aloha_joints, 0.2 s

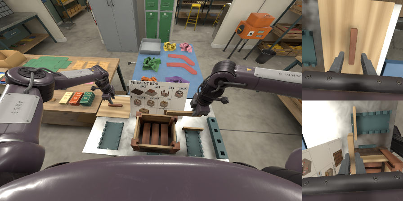R joints 107 59 -116 121 -76 1 63, 399 -245 250, 1 0 -100, -100 6 -1, 11. L joints 87 30 -126 58 -55 17 29, 585 306 105, 0 0 -100, 100 -8 0, 40. Torso joints 884. Base. Head 0 55. Camera 129 0 764, 57 0 -82, 0 -100 0
[1.515, 0.527, -2.208, 1.004, -0.962, 0.292, 0.507, 0.36, 1.859, 1.033, -2.022, 2.115, -1.321, 0.012, 1.108, 0.10, 0.884, 0.000, 0.000, 0.000, -0.001, 0.961]

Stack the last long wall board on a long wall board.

[1.512, 0.528, -2.207, 1.005, -0.958, 0.290, 0.507, 0.36, 1.859, 0.851, -2.034, 2.153, -1.256, 0.018, 1.318, 0.00, 0.886, 0.000, 0.000, 0.000, 0.001, 0.961]
